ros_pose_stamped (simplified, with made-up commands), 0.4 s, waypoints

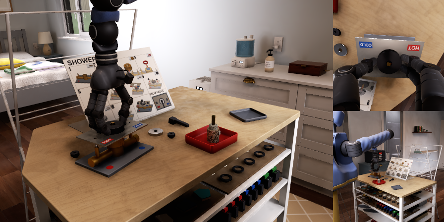R 786 109 110, 0 1 -100, 7 100 1, 57, tips 0 -40 176, 15 39 178, -15 40 178. Camera 233 694 420, 50 -80 -33, -85 -52 -4
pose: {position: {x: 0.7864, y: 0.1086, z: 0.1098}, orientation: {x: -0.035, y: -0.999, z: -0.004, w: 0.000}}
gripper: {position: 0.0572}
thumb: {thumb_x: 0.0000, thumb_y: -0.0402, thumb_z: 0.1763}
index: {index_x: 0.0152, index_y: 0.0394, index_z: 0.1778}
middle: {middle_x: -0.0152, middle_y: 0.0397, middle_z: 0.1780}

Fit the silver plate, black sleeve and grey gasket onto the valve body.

pose: {position: {x: 0.7866, y: 0.1083, z: 0.1018}, orientation: {x: -0.035, y: -0.999, z: -0.004, w: 0.000}}
gripper: {position: 0.0423}
thumb: {thumb_x: 0.0000, thumb_y: -0.0222, thumb_z: 0.1723}
index: {index_x: 0.0152, index_y: 0.0250, index_z: 0.1750}
middle: {middle_x: -0.0152, middle_y: 0.0243, middle_z: 0.1751}
